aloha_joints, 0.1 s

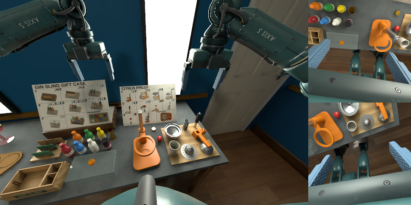R joints 103 40 -72 96 -76 115 -120, 441 -191 439, 0 0 -100, 0 -100 0, 110. L joints 112 34 -86 75 -76 110 -135, 513 202 451, 0 0 -100, 0 -100 0, 110. Torso joints 486. Base. Camera 117 -5 618, 80 -5 -60, -6 -100 0
[1.950, 0.586, -1.498, 1.308, -1.327, 1.921, -2.364, 1.00, 1.803, 0.705, -1.251, 1.671, -1.325, 2.012, -2.090, 1.00, 0.486, 0.000, 0.000, 0.000]

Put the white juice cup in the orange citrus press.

[1.950, 0.585, -1.498, 1.306, -1.327, 1.921, -2.365, 1.00, 1.803, 0.705, -1.252, 1.670, -1.326, 2.012, -2.091, 1.00, 0.486, 0.022, 0.031, -0.029]
